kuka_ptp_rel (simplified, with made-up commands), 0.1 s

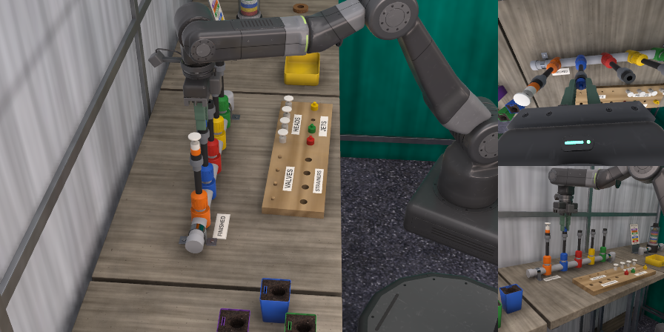R joints -45 45 41 0 94 18, 557 399 218, 0 0 -100, 45 -89 0, 18. Torso joints 404. Base. Camera -189 1369 1063, 43 -66 -62, -84 -53 -1

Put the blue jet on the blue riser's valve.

PTP_REL {A1 -0.02, A2 0.04, A3 -0.05, A4 0.00, A5 0.02, A6 0.03}
GRIP(34.4)
